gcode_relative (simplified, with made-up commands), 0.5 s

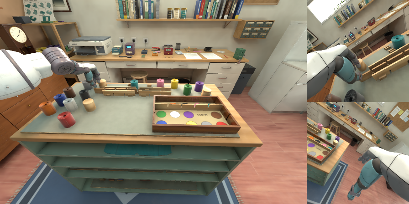R 511 -557 336, 0 0 -100, 100 0 0, 119, tips 21 -14 152, 30 130 154, 6 130 155. L 871 409 91, 25 1 -97, -97 -3 -25, 17, tips 21 -39 153, 30 -77 155, 5 -77 154. Base. Head 4 38. Camera 262 6 429, 79 6 -61, 7 -100 0

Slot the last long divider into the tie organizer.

T2 G91 G1 X1.2 Y-1.4 Z-40.2
